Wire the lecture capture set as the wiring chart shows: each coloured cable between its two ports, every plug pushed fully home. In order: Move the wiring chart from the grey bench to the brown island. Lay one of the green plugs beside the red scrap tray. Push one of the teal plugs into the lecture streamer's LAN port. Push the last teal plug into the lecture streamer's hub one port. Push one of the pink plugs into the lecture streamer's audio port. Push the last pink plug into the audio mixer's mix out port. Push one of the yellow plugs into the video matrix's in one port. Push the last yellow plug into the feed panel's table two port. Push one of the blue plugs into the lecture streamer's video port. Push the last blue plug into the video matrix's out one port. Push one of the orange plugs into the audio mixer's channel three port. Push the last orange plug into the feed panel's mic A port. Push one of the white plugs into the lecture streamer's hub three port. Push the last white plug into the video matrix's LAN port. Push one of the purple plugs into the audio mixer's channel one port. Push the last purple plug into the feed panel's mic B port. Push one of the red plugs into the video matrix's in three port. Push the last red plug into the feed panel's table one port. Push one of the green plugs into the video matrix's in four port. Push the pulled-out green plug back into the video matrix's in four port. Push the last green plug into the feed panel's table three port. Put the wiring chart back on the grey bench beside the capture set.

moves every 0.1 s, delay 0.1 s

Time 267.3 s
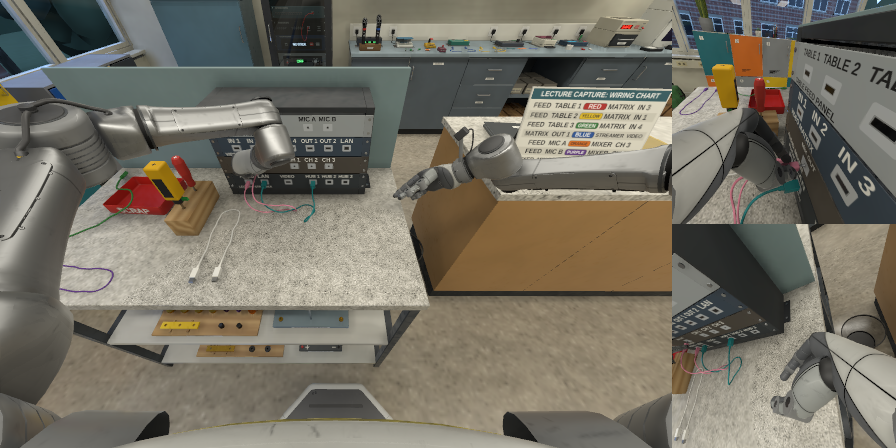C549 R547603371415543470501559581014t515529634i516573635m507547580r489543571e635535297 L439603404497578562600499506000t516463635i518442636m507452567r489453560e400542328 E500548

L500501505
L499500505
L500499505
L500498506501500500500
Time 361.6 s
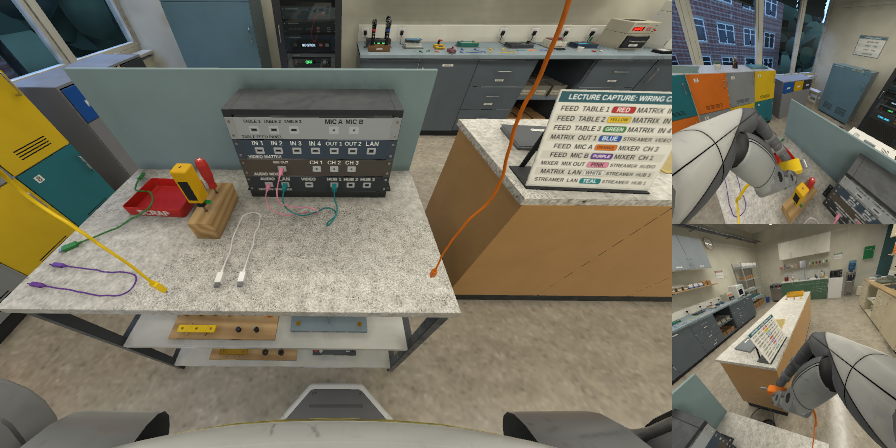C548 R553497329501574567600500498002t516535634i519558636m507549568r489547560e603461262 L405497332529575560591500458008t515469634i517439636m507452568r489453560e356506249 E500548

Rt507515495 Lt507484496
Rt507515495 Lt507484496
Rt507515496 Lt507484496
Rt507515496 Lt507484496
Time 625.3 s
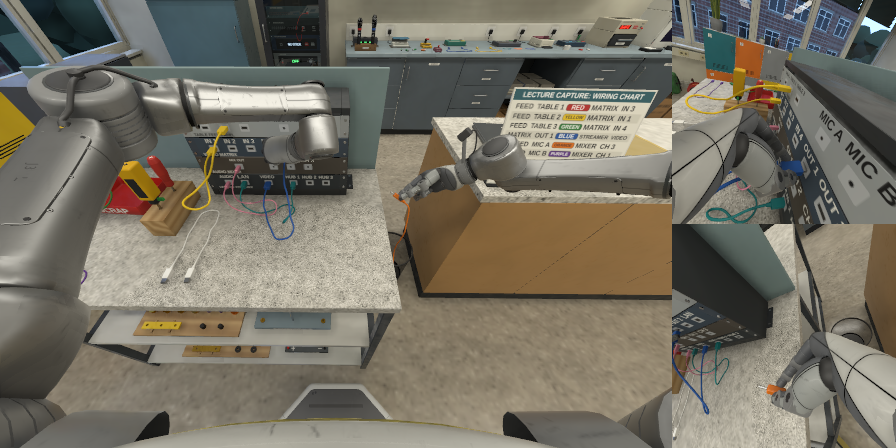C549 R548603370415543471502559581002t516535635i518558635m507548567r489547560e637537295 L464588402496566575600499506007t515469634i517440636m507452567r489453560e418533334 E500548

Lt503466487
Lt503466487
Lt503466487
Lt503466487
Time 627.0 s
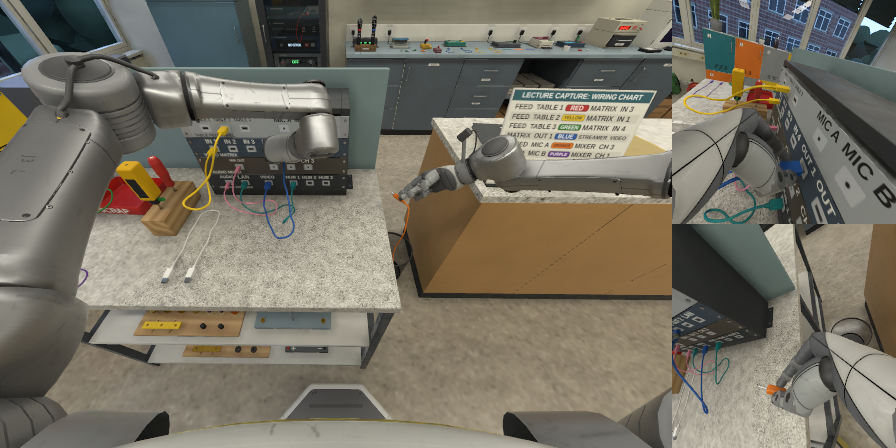C548 R548603370415543471502559581002t516535635i518558635m507548567r489547560e637537296 L464587404496566575600499506007t515469634i517440636m507452567r489453560e420529334 E500548

L498503506t503466487e506497501
L498501503t503466487e505498501
L499499504t503466487
L499500504t503466487
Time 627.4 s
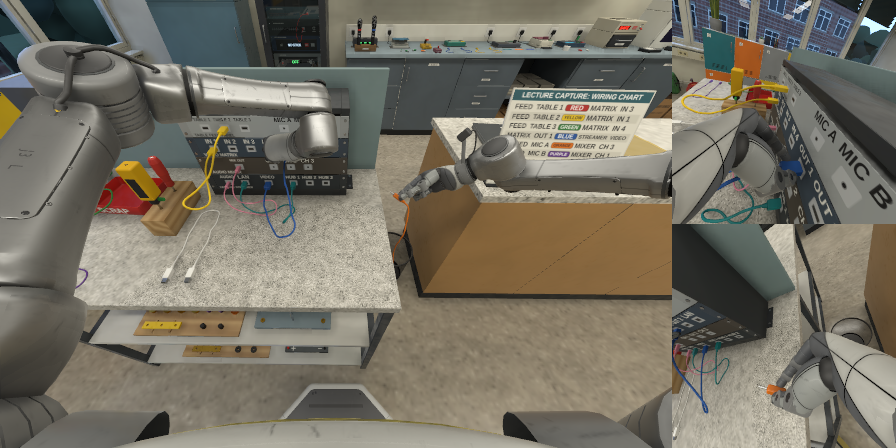C548 R548603370415543471502559581002t516535635i518558635m507548567r489547560e637537296 L464588405496566575600499506007t515469634i517440636m507452567r489453560e421527334 E500548

L498502503t503467487
Lt503466487
L498501504t503466487
Lt503466487
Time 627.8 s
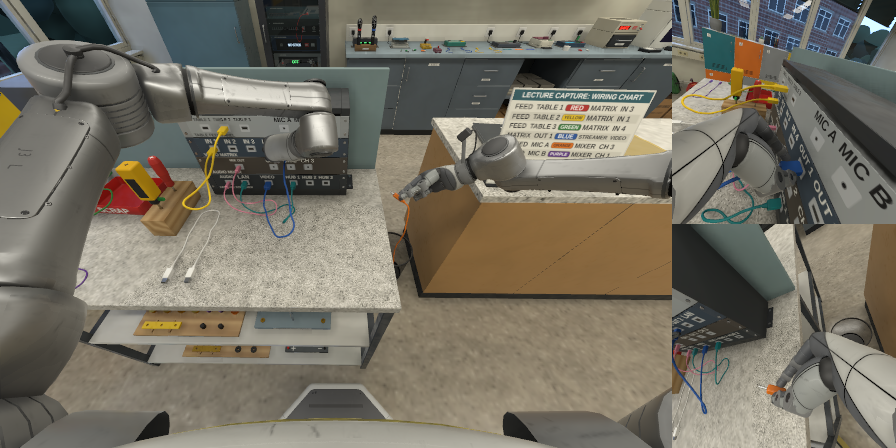C548 R548603370415543471502559581002t516535635i518558635m507548567r489547560e637537295 L464588405496566575600499506007t515469634i517440636m507452567r489453560e421527334 E500548

Lt503466487
Lt503466487
Lt503466487
Lt503466487
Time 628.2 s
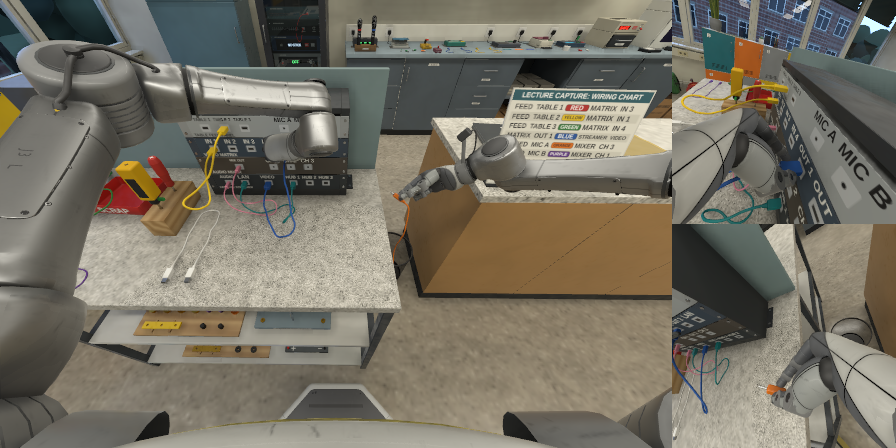C548 R548603370415543471502559581002t516535635i518558635m507548567r489547560e637537296 L464588405496566575600499506007t515469634i517440636m507452567r489453560e421527334 E500548

Lt503466487
Lt503466487
Lt503466487
Lt503466487
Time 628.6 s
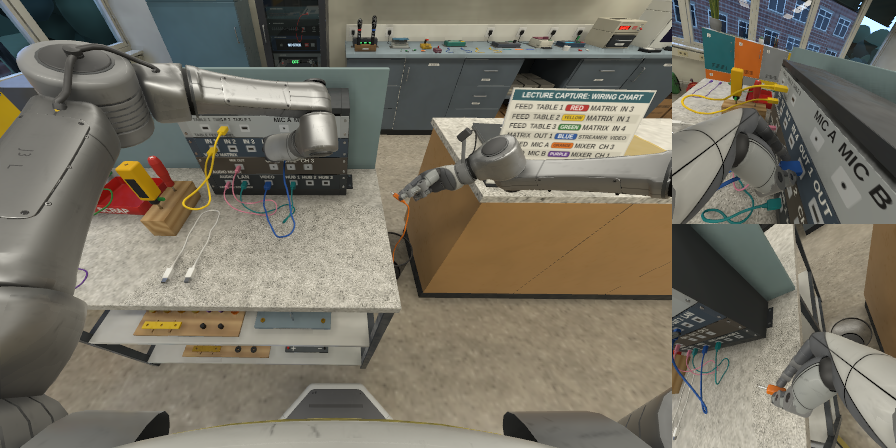C548 R548603370415543471502559581002t516535635i518558635m507548567r489547560e637537296 L464588405496566575600499506007t515469634i517440636m507452567r489453560e421527334 E500548

Lt503466487
Lt502466487
Lt502466487
Lt502466487
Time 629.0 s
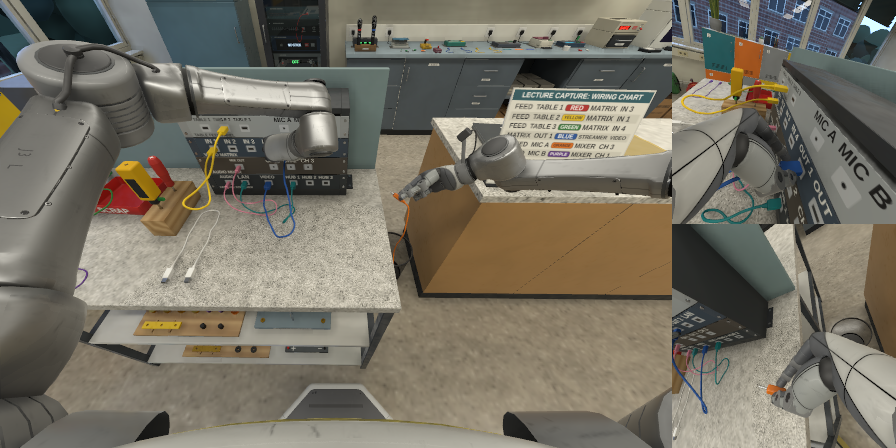C548 R548603370415543471502559581002t516535635i518558635m507548567r489547560e637537296 L464588405496566575600499506007t515469634i517440636m507452567r489453560e421527334 E500548

Lt502466487
Lt502466487
Lt502466487
Lt502466487
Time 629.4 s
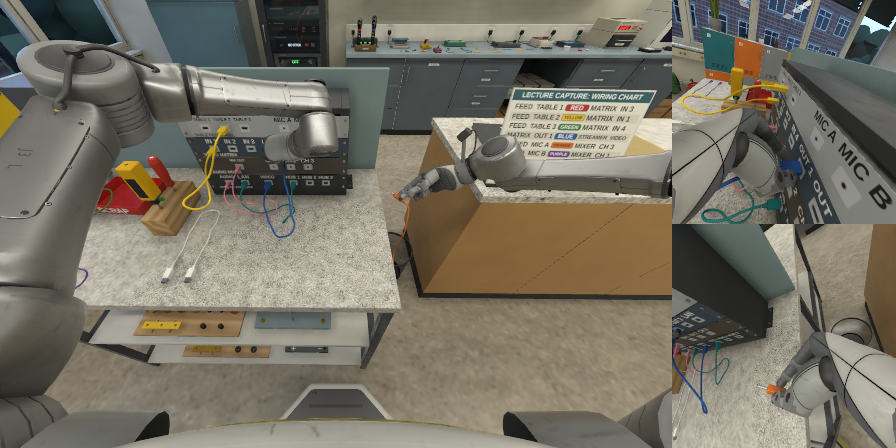C548 R548603370415543471502559581002t516535635i518558635m507548567r489547560e637537296 L464588405496566575600499506007t515469634i517440636m507452567r489453560e421527334 E500548

Lt502466487
Lt502466487
Lt502466487
Lt502466487
Lt502466487
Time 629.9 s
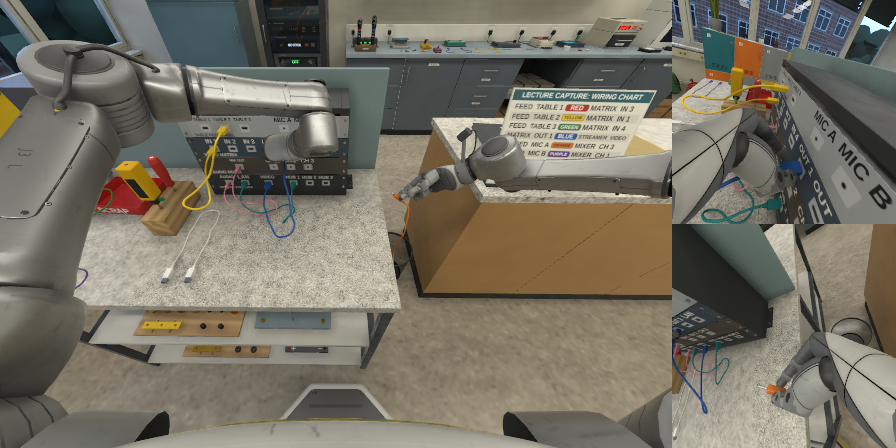C548 R548603370415543471502559581002t516535635i518558635m507548567r489547560e637537296 L464588405496566575600499506007t515469634i517440636m507452567r489453560e421527334 E500548

Lt502466487
Lt502466487
Lt502466487
Lt502466487
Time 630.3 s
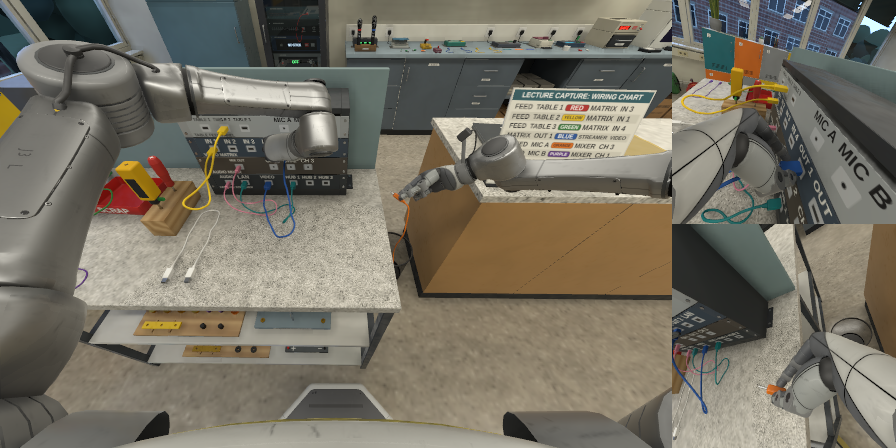C548 R548603370415543471502559581002t516535635i518558635m507548567r489547560e637537296 L464588405496566575600499506007t515469634i517440636m507452567r489453560e421527334 E500548

Lt502466487
Lt502466487
Lt502466487
Lt502466487
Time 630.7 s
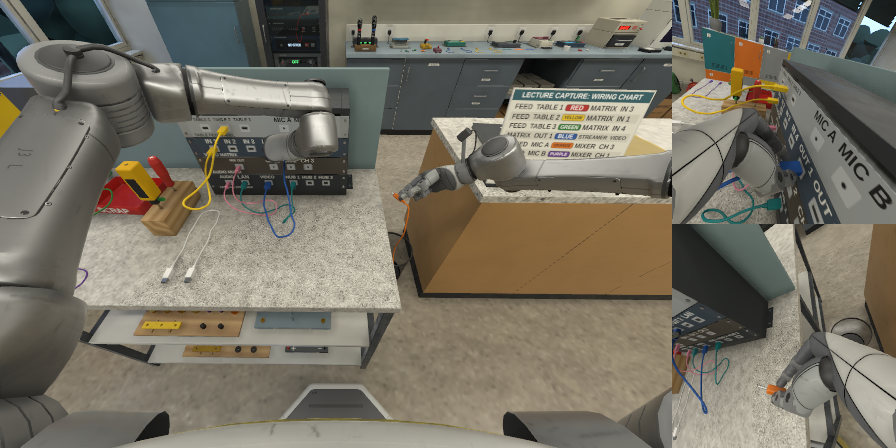C548 R548603370415543471502559581002t516535635i518558635m507548567r489547560e637537296 L464588405496566575600499506007t515469634i517440636m507452567r489453560e421527334 E500548

Lt502466487
Lt502466487
Lt502466487
Lt502466487
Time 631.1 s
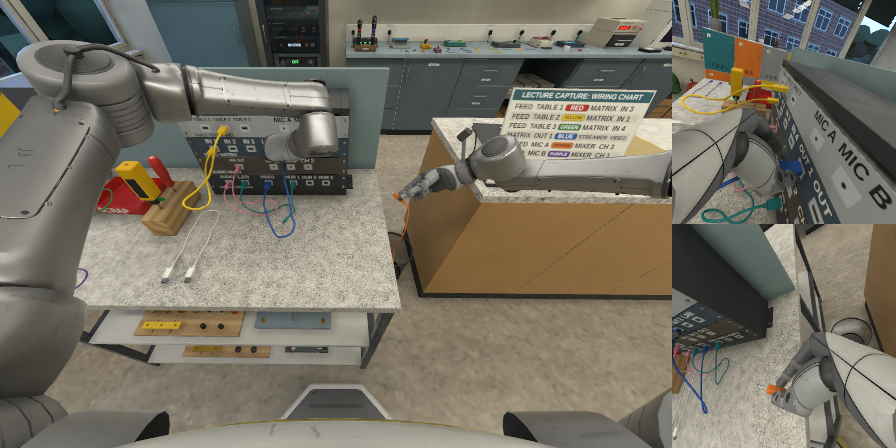C548 R548603370415543471502559581002t516535635i518558635m507548567r489547560e637537296 L464588405496566575600499506007t515469634i517440636m507452567r489453560e421527334 E500548

Lt502466487
Lt502466487
Lt502466487
Lt502466487
Lt502466487
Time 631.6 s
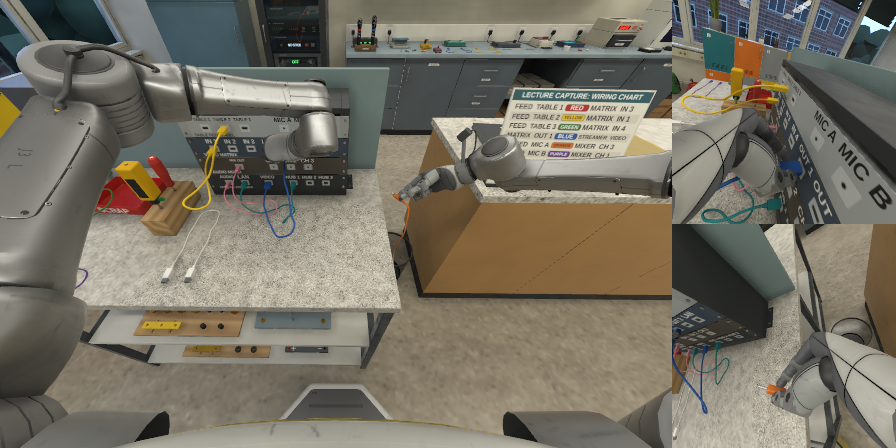C548 R548603370415543471502559581002t516535635i518558635m507548567r489547560e637537296 L464588405496566575600499506007t515469634i517440636m507452567r489453560e421527334 E500548

Lt502466487
Lt502466487
Lt502466487
Lt502466487
Lt502466487
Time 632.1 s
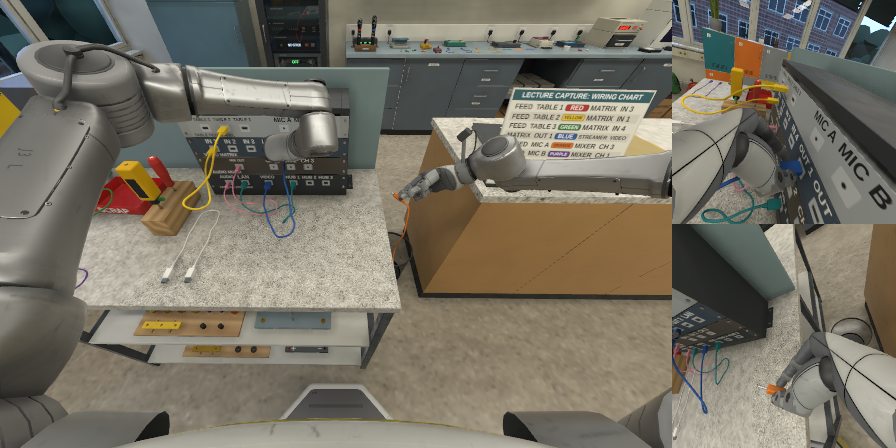C548 R548603370415543471502559581002t516535635i518558635m507548567r489547560e637537296 L464588405496566575600499506007t515469634i517440636m507452567r489453560e421527334 E500548

Lt502466487
Lt502466487
R499499500 Lt501471490i506528486
R503487500502500500500 L499500502t500487497i502512496
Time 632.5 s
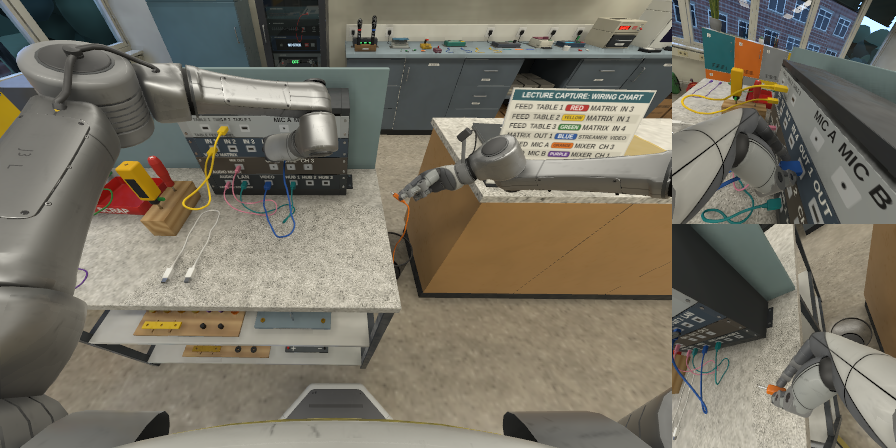C548 R548603370415543471502559581002t516535635i518558635m507548567r489547560e637537296 L464588405496566575600499506007t515469634i517440636m507452567r489453560e421527334 E500548

R509471499505501499500 L499499500t500501500i500499500
R513454498507502498500e508474481
R515442497509502498500e508469477 L498499499t500501500
R513434497510502497500t503519494i503482493e506469476 L496490487500501500500i500500499e496490497
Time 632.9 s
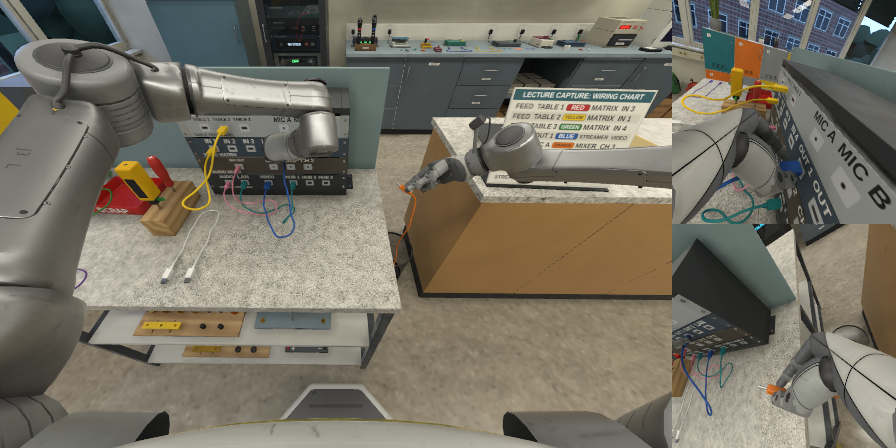C549 R552590370415546476505552585002t516535635i518558635m507548567r489547560e640527286 L464587404496566575600499506011t515471634i517438636m507452567r489453560e421527333 E500548

R510432496510502497500t503517495i503484494e504472477 L492478471500502500500t500502500i500498500e488473490
R505430495510502497500t504521493i504480492e502473480 L479470459499507500500t499504499i499493499m500500502r500501502e467465480
R501430494510502497500t504524491i505477489e500475482 L465469454497514500500t499506499i499488500m500500505r500503506
R498430494510502497500t504527490i505474487e499477484 L451472454496518500500t499503500m500501509r500503507
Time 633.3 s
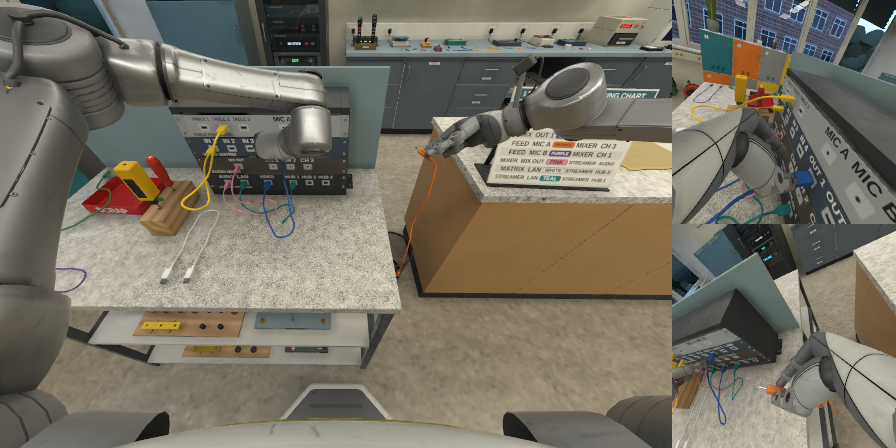C549 R556565369416552485509541591001t516535635i518558636m507548567r489547560e641518278 L460580395499566575600499501014t515473634i517436636m507452568r489453561e414517329 E500548

R496431493510502496500t505530488i506471485e498479486 L443478457495519500500t500500501m500501505r500502507
R497431491510503496500t505530488e497480487 L439482460496519501500t501497500m500500502r500501505
R497433489510503496500t505531488e496481488 L438485463496519501500m500500502e422500420
R497432487508507495500t505530488i506472486e494478487 L437486464496518501500t501497500r500500502
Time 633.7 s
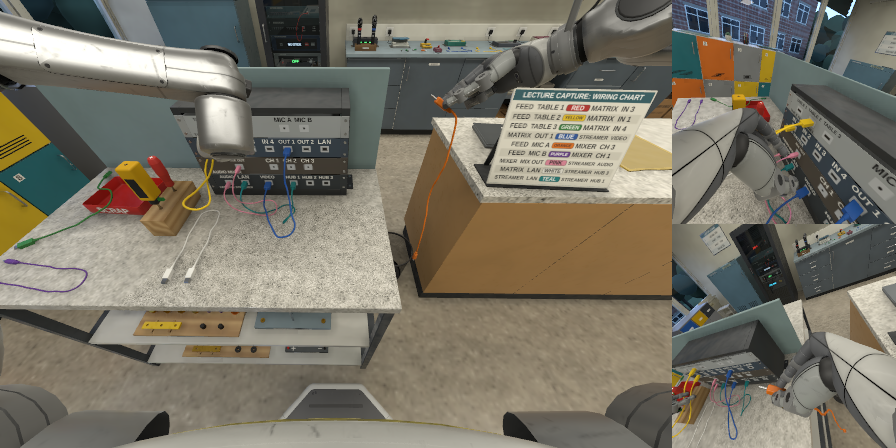C549 R557537367419558497515526595001t516535635i518557635m507548567r489547560e642509271 L440571378519569570597499475020t514476635i516426636m507453575r489456569e382508306 E500548

R497432484507512494500t505530487e491474488 L435487466496519502500
R501435477506517493500t505533485i506469483e491473484 L434488466497519502500m499500502
R507441471505520492500t505533486 L434489467497519501500m499500502
R524456466503522491500t505532486 L437490469497518501500m500500502
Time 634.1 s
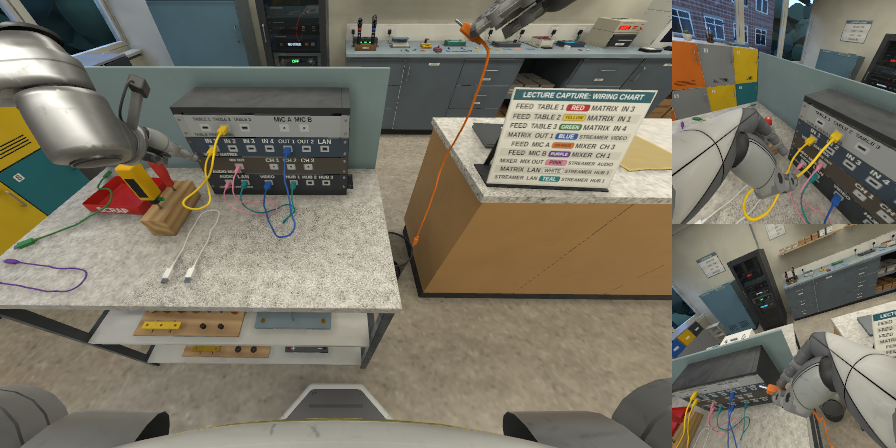C548 R557507360426564519535513593001t516536634i518557636m507548567r489547560e639497261 L411566362535574557585500447017t515473634i516426636m507453577r489457571e353515255 E500548

R541474465502522490500t504532486i506468482 L441490472498517501500m500500502
R548488469502519491500t505532486 L449490477499514501500m500500502
R546495475501516492500t505532486 L457492481500509501500
R537498480500514494500t505532486i506469483 L473495488
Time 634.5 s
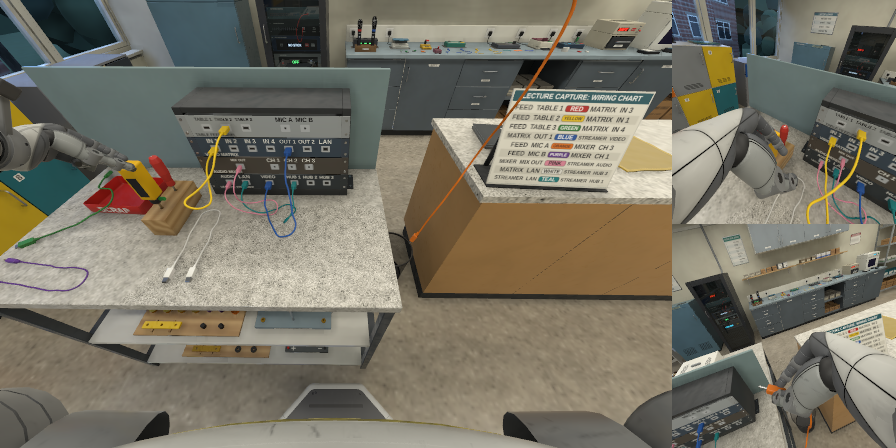C548 R571497349441570540559504580001t516536634i518557636m507548567r489547560e642498253 L391563353545576547573500431017t515473634i516425636m507453579r489456571e351520232 E500548

R528499484499511495500t505532486 L488498495500501500500
R517500490499507496500t505532486
Rt505532486
Rt505531487i506470484
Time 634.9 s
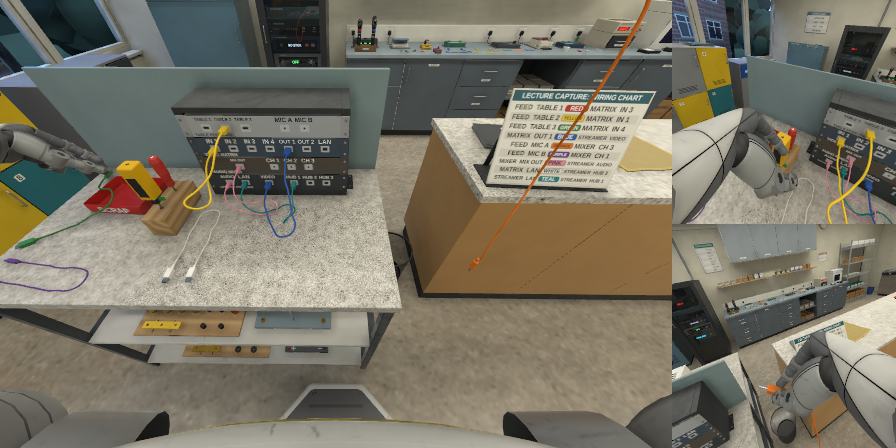C548 R584496343453573549572500570001t516536634i518557636m507548567r489547560e644502248 L383562350546577545570500429017t515473634i516425636m507453580r489456571e351522226 E500548

R500501499499500499500t503523492i504478490
Rt503515495i503485494m500501500
hold
R501500498 L501499499
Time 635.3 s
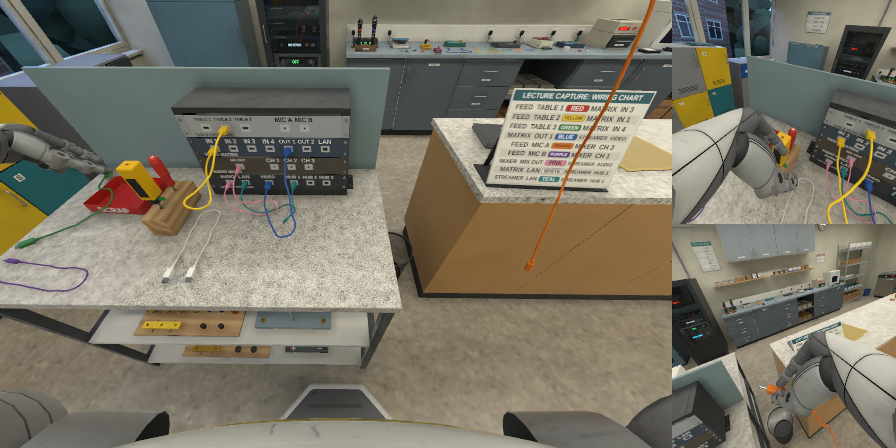C548 R583496343454574548572500570001t516535634i519557636m507549567r489547560e644501248 L383562350546577545570500429017t515473634i516425636m507453580r489456571e351522225 E500548

R502500498 L502499499
hold
R501500498
hold
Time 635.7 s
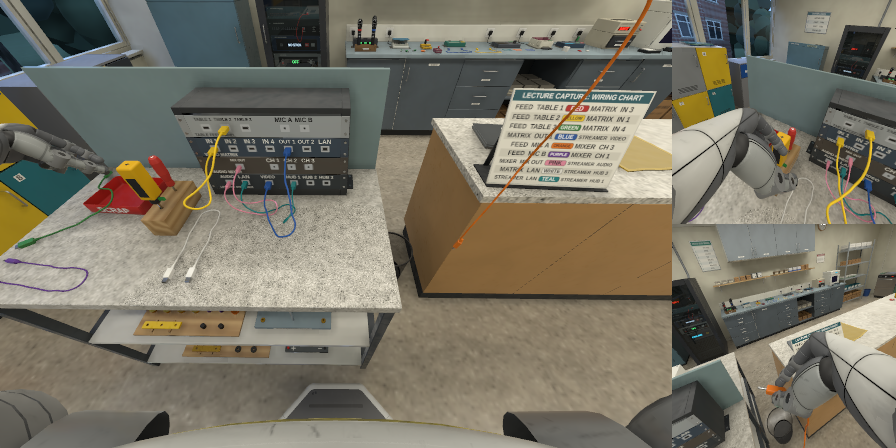C548 R584497343454574548572500570002t516535634i520557636m507549567r489547560e644502248 L383562350546577545570500429017t515473634i516425636m507453580r489456571e351522226 E500548

hold
hold
L501499499
hold
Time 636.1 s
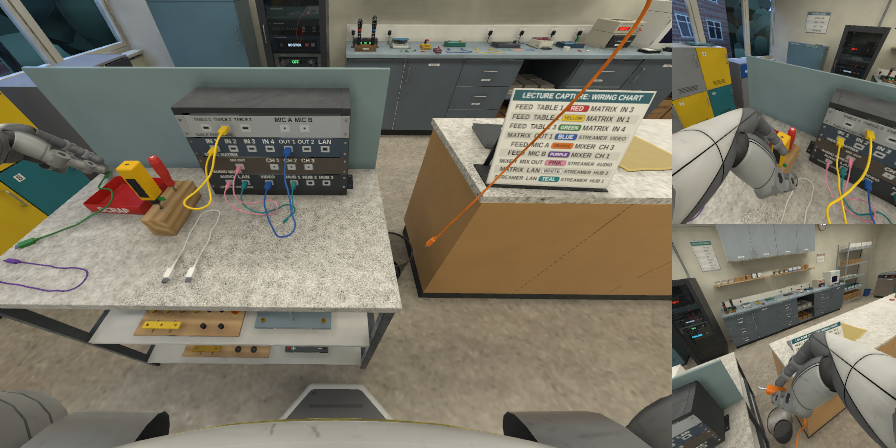C548 R584497343454574548572500570002t516535634i520557636m507549567r489547560e644502248 L383562350546577545570500429017t515473634i516425636m507453580r489456571e351522226 E500548

hold
Rt504516496
Rt504516496
Rt505516495
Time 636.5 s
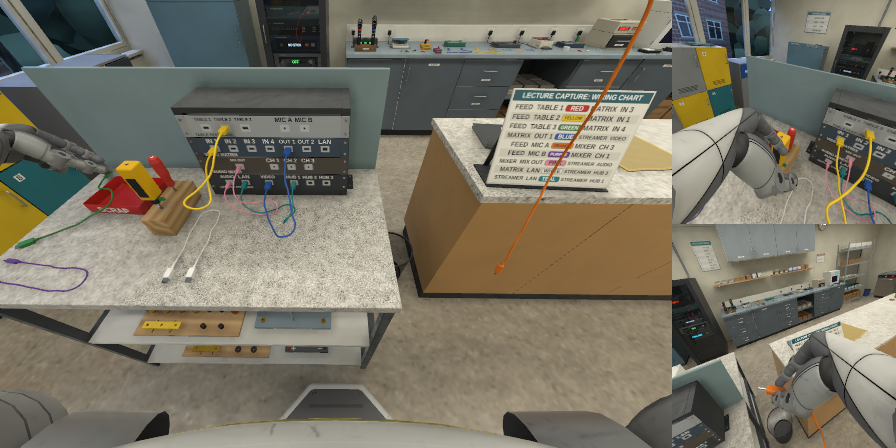C548 R584497343454574548572500570002t516535634i520557636m507549567r489547560e644502248 L384562350546577545570500429017t515473634i516425636m507453580r489456571e351522226 E500548

Rt505516495
Rt505516495
Rt505516495
Rt505516495
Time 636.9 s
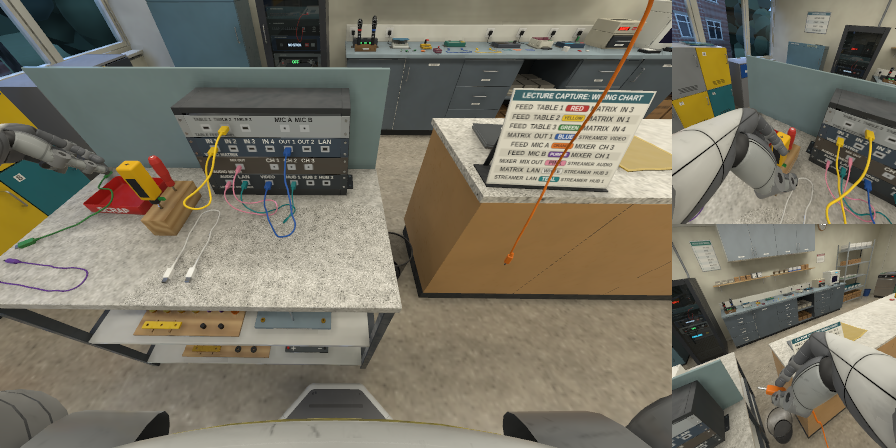C548 R584497343454574548572500570002t516535634i520557636m507549567r489547560e644502248 L384562350546577545570500429017t515473634i516425636m507453580r489456571e351522226 E500548

Rt506516495
Rt506516495
Rt506516495
Rt506516495
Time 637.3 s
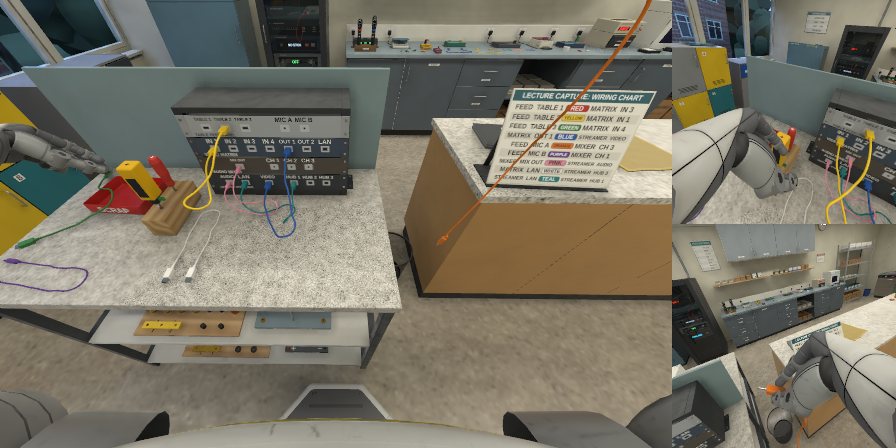C548 R584497343454574548572500570002t516535634i520557636m507549567r489547560e644502248 L384562350546577545570500429017t515473634i516425636m507453580r489456571e351522226 E500548

Rt506516495
Rt506516495
R498499499t507516495
R489499499t507516495
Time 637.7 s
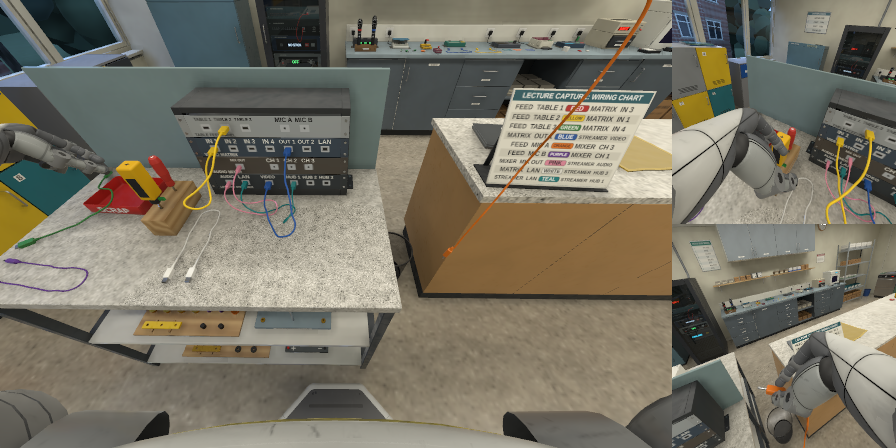C548 R584497343454574548572500570002t516535634i520557636m507549567r489547560e644502248 L384562350546577545570500429017t515473634i516425636m507453580r489456571e351522226 E500548

R479498500500501500500t507516495
R471498500500502500500t507516495e487479511
R467497501499503499500t507516495e483474513
R466497500499503499500t507516495e481473515
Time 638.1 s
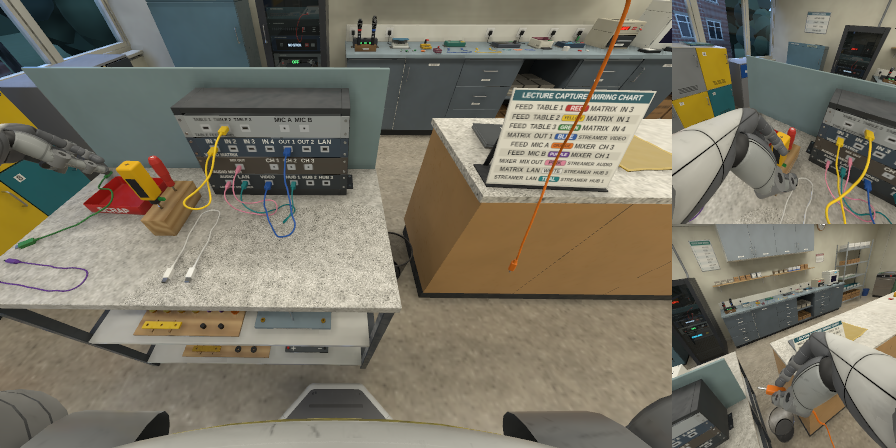C548 R576497343454575548573500569002t516535634i520557636m507549567r489547560e641497251 L384562350546577545570500429017t515473634i516425636m507453580r489456571e351522226 E500548

R464497500499503499500t507516495e478473517 Le499503501
R456497501500504500500t508519494i502481492e471467521
R446496502499504500500t508518494i501482492e461462525
R438496502499505499500t508521493i504481492e451458528
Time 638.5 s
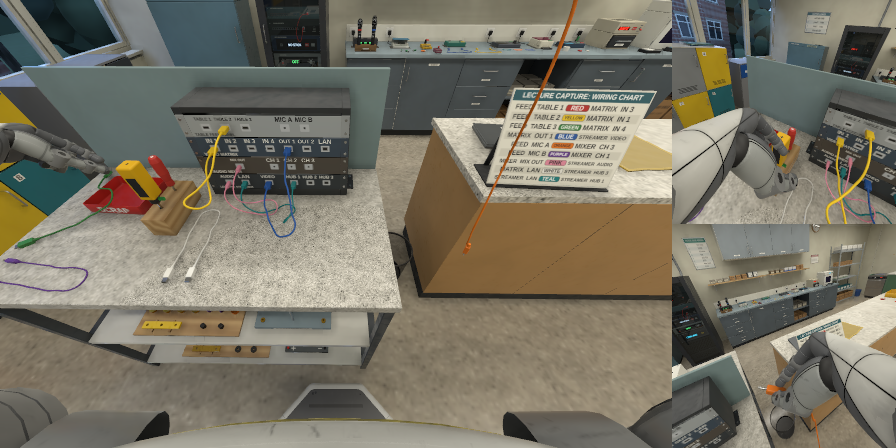C548 R561496344458576550576500565002t516535635i517557636m507549567r489547560e632484258 L384562350546577545570500429017t515473634i516425636m507453580r489456571e351522226 E500548

R436496502499506499500t508524491i504477489e444460528
R438496502499506499500t508527490i505474488e442464525
R444496502499505499500t509530488i506471485e443471521
R455497501499504499500t509533486i506468482e451478517 L502498498
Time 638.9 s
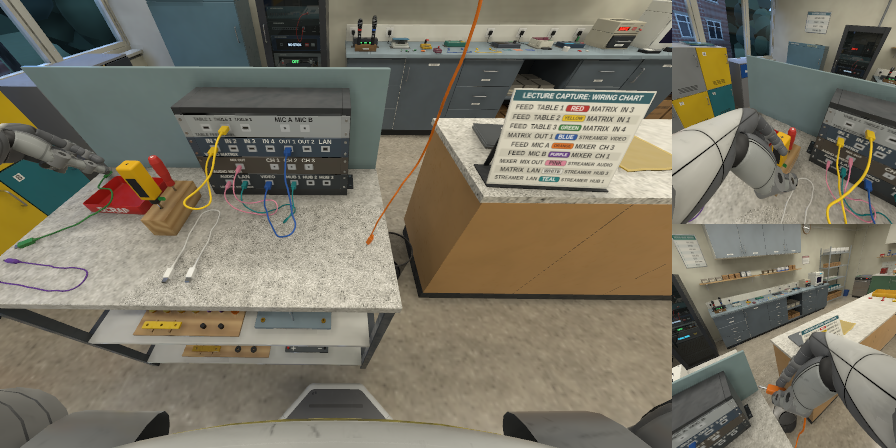C548 R532494346464578552582500557001t516536634i518557636m507549567r489547560e604465271 L384562350546577545570500429017t515473634i516425636m507453580r489456571e352522226 E500548

R465498500499503500500t509533486i506469483e460485513
R470498500500503500500t509533486
R472502500500503500500t509533486
R474519500499504501500t509533486
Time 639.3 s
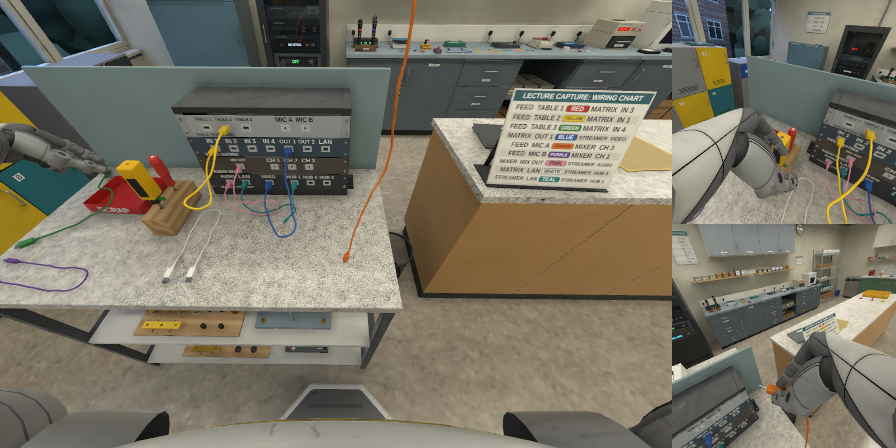C548 R516494347468579553585500553001t516536634i518557636m507549567r489547560e589459276 L384562349546577545570500429017t515473634i516425636m507453580r489456571e352522226 E500548

R477539502498505503500t509533486
R484554508498505504500t509533486e478505522
R489559514498504504500t509530488i506472486
R487558524498504504500t509533486i507469483
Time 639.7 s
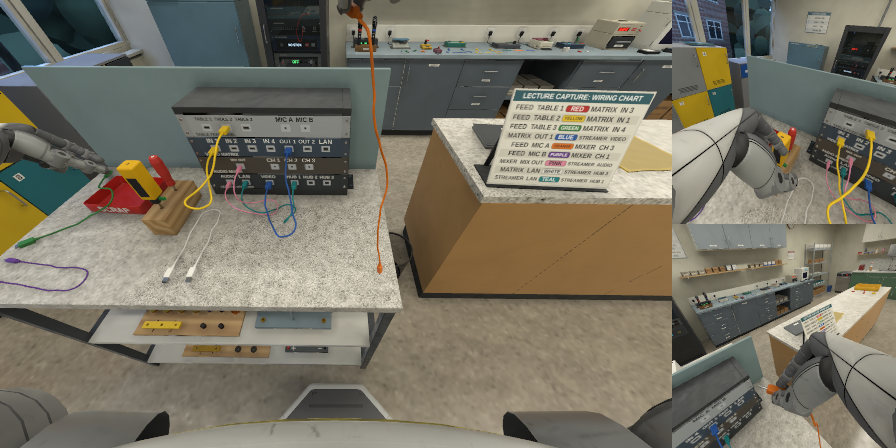C548 R507511350468579553588504547001t516536634i518557636m507549567r489547560e580461285 L384562350546576545570500429017t515473634i516425636m507453580r489456571e352522226 E500548

R481552533498505504500t509533486
R475545542498505505500t509533486
R473540546498505505500t509533486e462524537 L499497500
R473539545498505505500t509533486 L497486506500502499500
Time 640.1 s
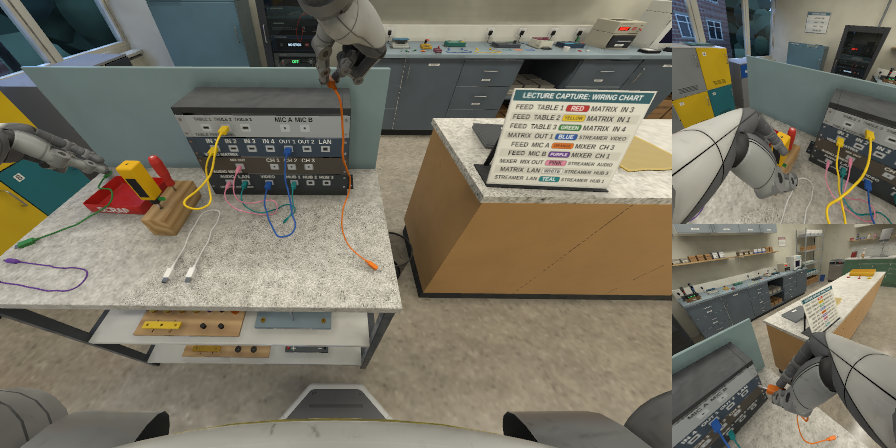C548 R500530363468579553591510541001t516536634i518557636m507549567r489547560e570467297 L384562349546577545570500429017t515473634i516425636m507453580r489456571e352522225 E500548

R475542541499505506500t509533486 L494479513498505496500
R481551531498508508500t509533486 L492485517495512490500
R487560521498511510500t509533486 L489496520493519484500
R491565512498512512500t509533486 L487503521491522482500
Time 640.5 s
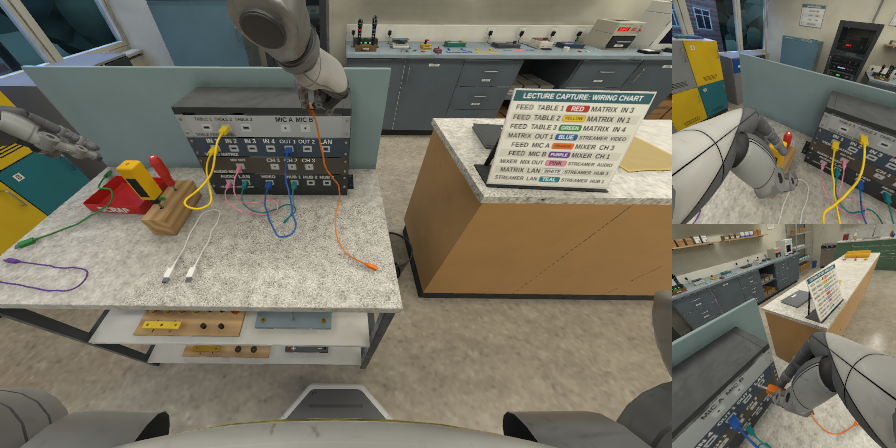C548 R489552381466578553593520529001t516536634i518557636m507549567r489547560e554483314 L382556355558574534561489421017t515473634i516425636m507453580r489456571e351521233 E500548

R494567507498513513500t509533486e484537525 L486505521489522482500
R496567505498513512500t509533486 L488506521487521483500
R496564506498512512500t509533486 L490506521486521484500
R496555509499510511500t509533486 L493506521486519487500
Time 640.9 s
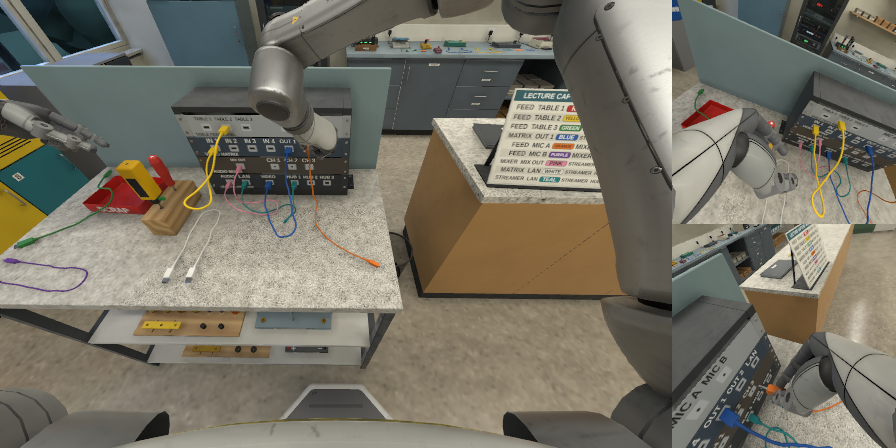C548 R486581385464573558592537511001t516536634i518557636m507549567r489547560e549499324 L377559362581559499528462412017t515473634i516425636m507453580r489456571e353519256 E500548

R496547512499509509500t509533486 L495506520486518489500e513521576
R497537516500507507500t509533486 L494507519488514492500e514536571
R497528519500505506500t509533486 L491511520491509495500e516547565
R497519519500503504500t509533486 L492508515495505498500e516537548
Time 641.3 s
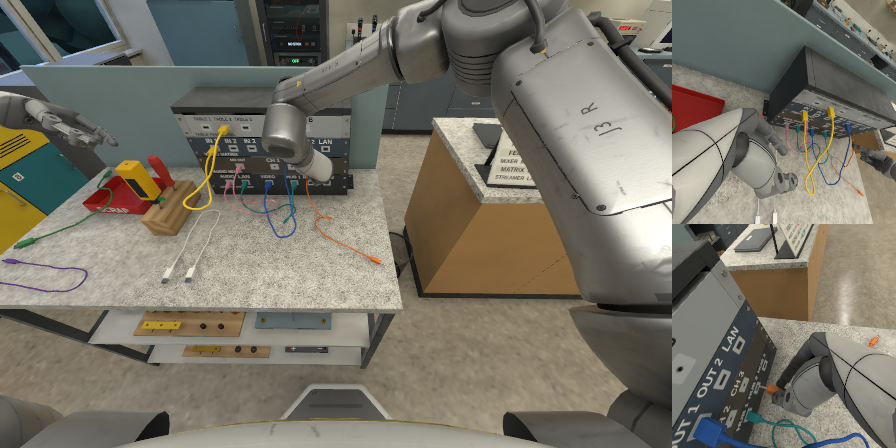C549 R484598390463570561588547500001t516536634i518557636m507549567r489547560e546510328 L374561369585546472502445416017t515473634i516425636m507453580r489456571e357525277 E500548

R499512516t509533486 L497505505e509523526
R500506509t508529488i505473486 L501500498499500500500e504510510
R501500503t508531487i506471484 Le503503506
Rt508529489i506473486 L502498498
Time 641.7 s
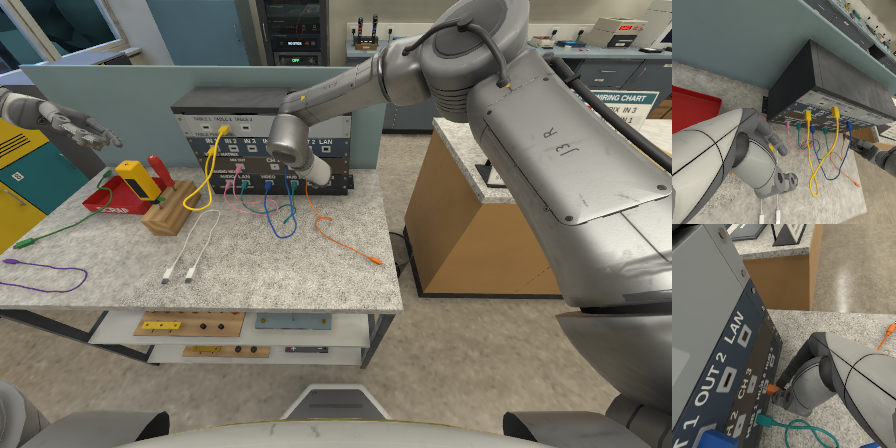C549 R483605397462569562587550498001t516536634i518557636m507549567r489547560e544518330 L372564373584542467498441419017t515473634i516425636m507453580r489456571e360535287 E500548

Rt507520493i503480491
Rt507515495i502485494
Rt507515496i502485494
Rt507515496
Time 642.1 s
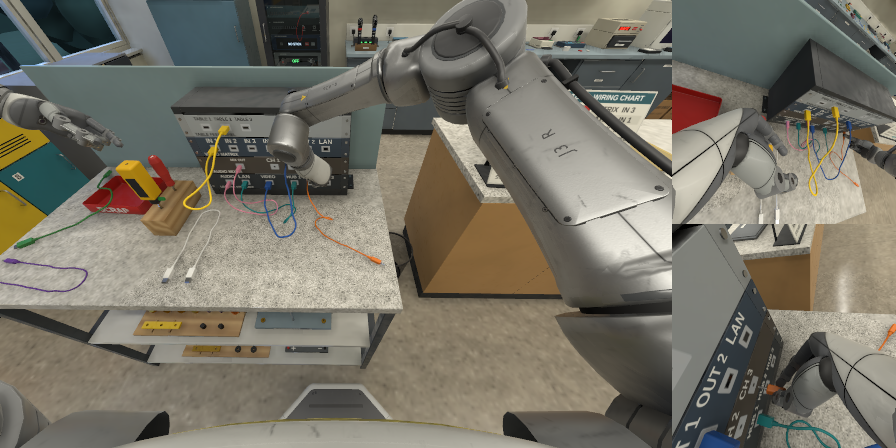C549 R483605397462568562587550498002t516535634i517558636m507549567r489547560e544518330 L372563373584542467498441419017t515473634i516425636m507453580r489456571e360535288 E500548

R501497498t508516496
Rt508516495
Rt508516495
Rt508516495
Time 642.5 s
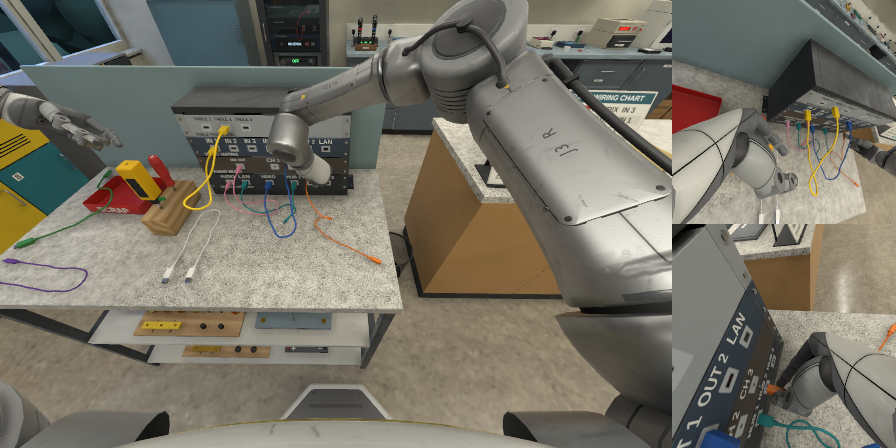C549 R483604397462568562587550498002t516535635i518558636m507549567r489547560e544518330 L372563373584542467498441419017t515473634i516425636m507453580r489456571e360535288 E500548

Rt507516495m500499500
R501499499499500500500t507516495
R502499501496499500500t507516495
R503499504492497500500t507516495
